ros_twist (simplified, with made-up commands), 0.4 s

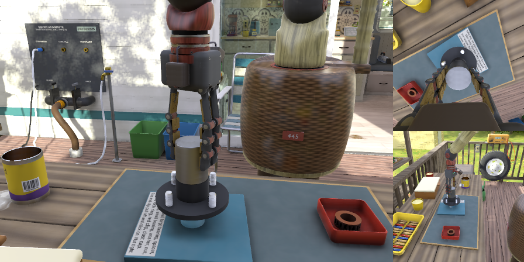R 635 -184 172, 0 0 -100, -28 -96 0, 58. Camera 1137 -26 400, -90 -27 -34, -28 96 -1

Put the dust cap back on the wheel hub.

twist: {linear: {x: -0.004, y: -0.001, z: -0.005}, angular: {x: 0.00, y: -0.01, z: 0.00}}
gripper: {position: 0.070}
